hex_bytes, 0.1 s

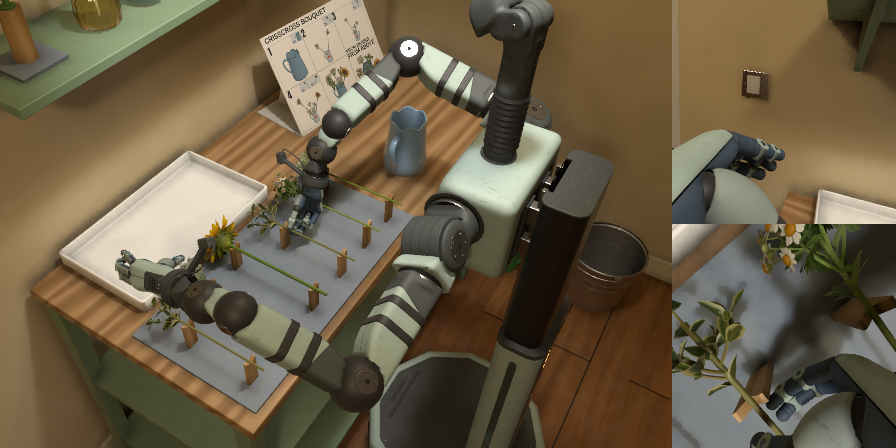R -103 1105 1078, -48 47 -74, 26 88 40, 19, tips 13 24 105, 20 55 106, 5 56 105, -9 34 56. L -335 886 791, -18 49 85, 98 19 10, 81, tips 13 10 103, 18 -89 104, 3 -89 105, -11 -90 102. Base. Camera 1184, 0 71 70, 100 0 0

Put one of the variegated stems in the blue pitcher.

800800800800800800D237FF8328008017CD8008007CA7FF800800800804803800800800800000800800800800800800800800800800800800800800800
